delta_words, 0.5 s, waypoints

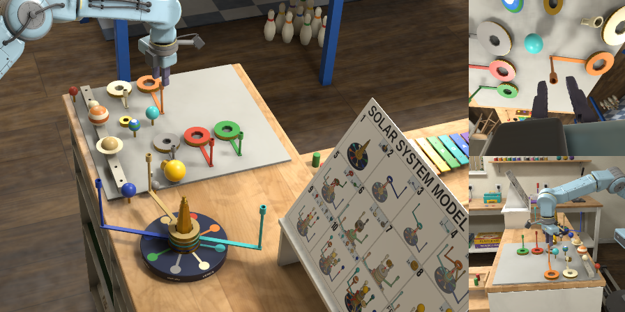R -126 1117 1559, 0 100 0, -65 0 76, 28. Base. Camera 1236, 3 66 75, 100 -4 0

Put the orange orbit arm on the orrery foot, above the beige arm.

R left 2 down 23 away 2 tipaway 0
